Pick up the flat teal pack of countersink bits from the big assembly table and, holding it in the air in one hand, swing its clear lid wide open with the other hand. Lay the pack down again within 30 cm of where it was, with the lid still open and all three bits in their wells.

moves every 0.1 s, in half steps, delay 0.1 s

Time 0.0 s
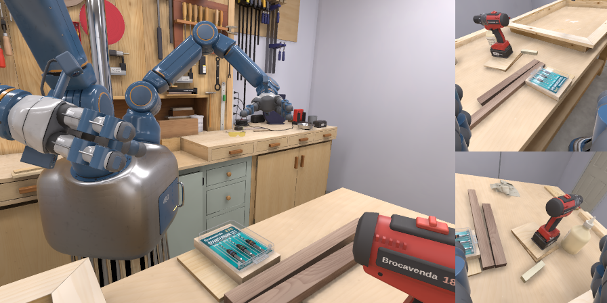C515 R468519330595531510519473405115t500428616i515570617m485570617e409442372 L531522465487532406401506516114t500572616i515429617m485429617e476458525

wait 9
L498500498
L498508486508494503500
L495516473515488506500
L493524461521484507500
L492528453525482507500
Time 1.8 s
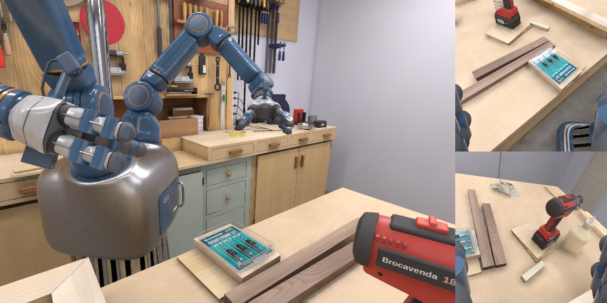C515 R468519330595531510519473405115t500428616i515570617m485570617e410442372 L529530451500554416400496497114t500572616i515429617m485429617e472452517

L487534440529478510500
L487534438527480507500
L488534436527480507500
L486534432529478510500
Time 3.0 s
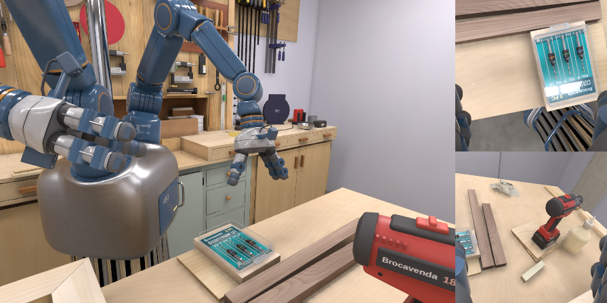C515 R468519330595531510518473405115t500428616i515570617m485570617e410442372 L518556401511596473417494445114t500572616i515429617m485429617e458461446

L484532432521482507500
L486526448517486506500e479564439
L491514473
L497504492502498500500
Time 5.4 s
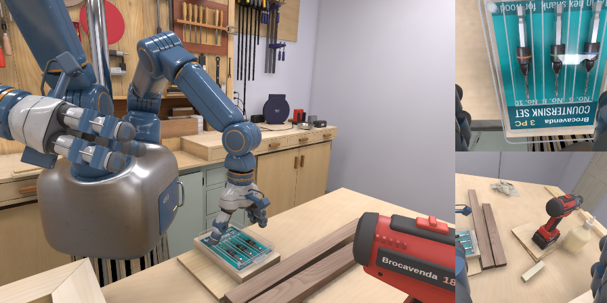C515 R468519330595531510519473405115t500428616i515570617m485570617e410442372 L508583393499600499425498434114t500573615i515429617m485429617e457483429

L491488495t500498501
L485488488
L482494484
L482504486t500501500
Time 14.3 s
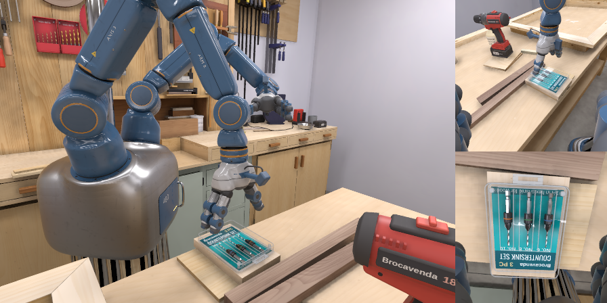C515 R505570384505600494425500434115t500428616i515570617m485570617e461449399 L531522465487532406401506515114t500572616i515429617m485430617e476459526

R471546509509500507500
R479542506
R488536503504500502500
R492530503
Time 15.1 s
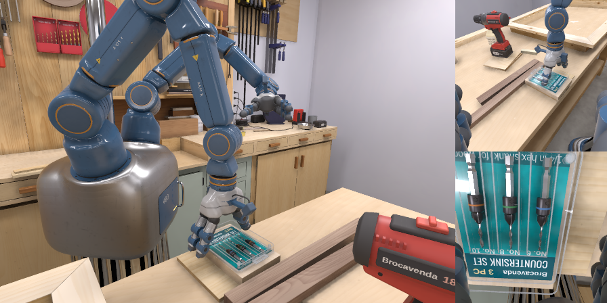C515 R498583386501600501425501434115t500427615i515570617m485570617e469457393 L531522465487532406401506515114t500572616i515429617m485430617e476459526

Rt500502501
hold
R500502502t500503502
R501494504
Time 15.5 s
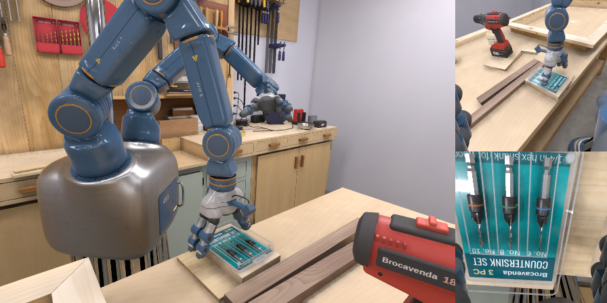C515 R498583386501600501425502434115t500427615i515570617m485570617e469458392 L531522465487532406401506515114t500572616i515429617m485430617e476459526

R507488507
R514490514
R518498516
R516504514t500499500
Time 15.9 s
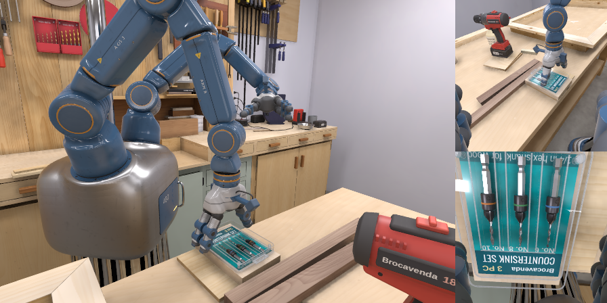C515 R501582388500600500425500434115t500429616i515570617m485570617e470457396 L531522465487532406401506515114t500572616i515429617m485430617e476459526

R511510509
R505514505
R502516502
R500512502
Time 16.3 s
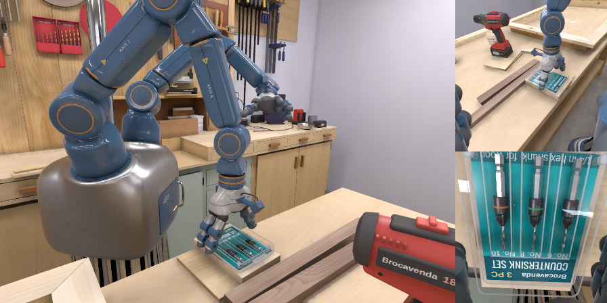C515 R503584390500600500425500434115t500429616i515570617m485570617e472459397 L531522465487532406401506515114t500572616i515429617m485430617e476459526

R500504500
R500500500
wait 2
Rt500496497i500501499m500501499
Rt500499499
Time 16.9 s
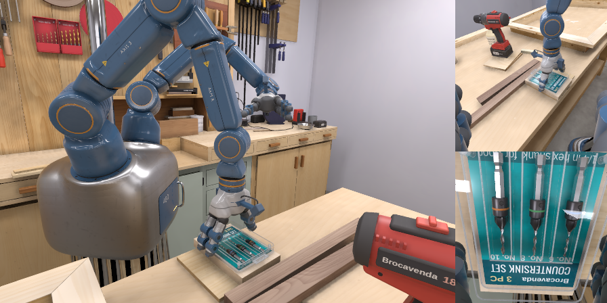C515 R503586390500600500425500434115t500428616i515570617m485570617e473460397 L531522465487532406401506515114t500572616i515429617m485430617e476459526

Rt500501500
Rt500505502i500499500m500499500
Rt500506502i500498500m500498500
Rt500506501
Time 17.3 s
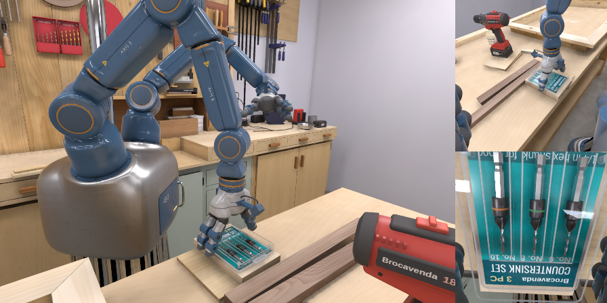C515 R503586390500600500425500434115t500430616i515570617m485570617e473460397 L531522465487532406401506515114t500572616i515429617m485430617e476459526

Rt500505501i500498500m500498500
Rt500506500i500497500m500497500
Rt500507500i500496500m500496500
Rt500508500
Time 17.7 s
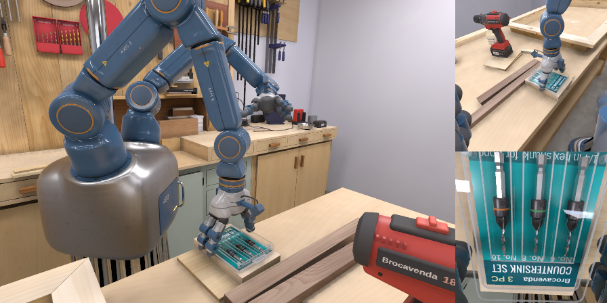C515 R503586390500600500425500434110t500435617i515568617m485568617e473460397 L531522465487532406401506515114t500572616i515429617m485430617e476459526

Rt500510501i500495501m500494501
Rt500514501i500492502m500491502
Rt500503501i500495502m500494502
Rt500509502i500489504m500488504
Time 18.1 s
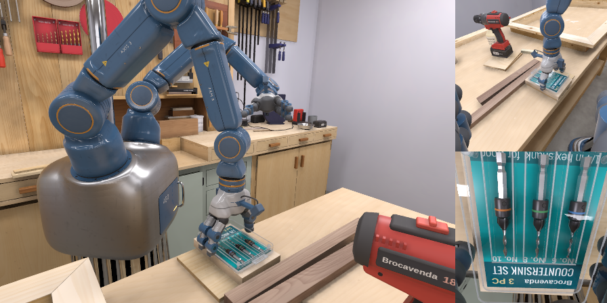C515 R503586390500600500425500434107t500438616i515568616m485568616e473460397 L531522465487532406401506515114t500572616i515429617m485430617e476459526

Rt500516502i500483504m500483504
Rt500521502i500482504m500482504
hold
hold
R500480500500496500500 L500496504493498493500t500496500i500506500m500506500
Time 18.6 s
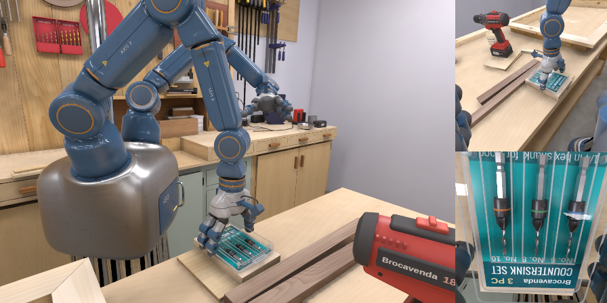C515 R503586390500600500425500434106t500438616i515566617m485566617e473460397 L531522465487532406401506515114t500572616i515429617m485430617e476459526

R500458502500490500500 L497492508487494488500t500489500i500512500m500511500
R499436506498484500500e456458501 L495490511484490484500t500488500i500512500m500512500
R499422510498476500500 L494490513480490481500t500489499i500511499m500510499
R500422514498470500500 L496488514476490479500t500490499i500511499m500510499
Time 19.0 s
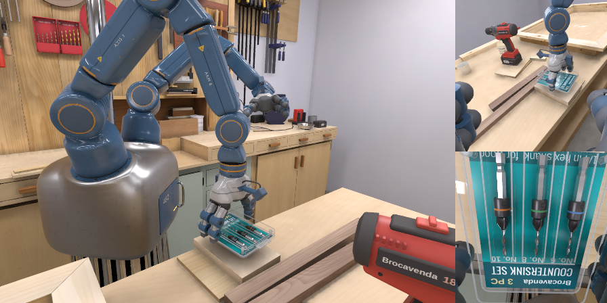C515 R503575391500600499431499427106t500438616i515566617m485566617e467455397 L530520467495523403402517509098t500561616i515441618m485441618e474458529

R504428519498466500500 L499488512476488479500t500489500i500512500m500511500
R506434521500464500500 L496488514476488479500t500488498i500513497m500512497
R504440521500464500500 L494488513476490479500t500488496i500513495m500512496
R503442523500464500500 L495488511478490479500t500488494i500513493m500513494
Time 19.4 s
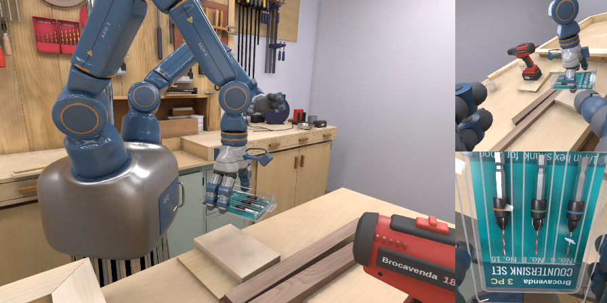C515 R504560395501600499453499412106t500438616i515566617m485566617e455446397 L530518470506505400406533496072t500549615i515454616m485453616e473460534

R505442523500464500500 L497488510476488479500t500487493i500513494m500513494
R506442521500464500500 L497488510476488479500t500488495i500512497m500512496
R505442523500464500500 L495488509476488479500t500489497i500512498m500511497
R506442521500466500500 L495488507476490479500t500490499i500506499m500510499
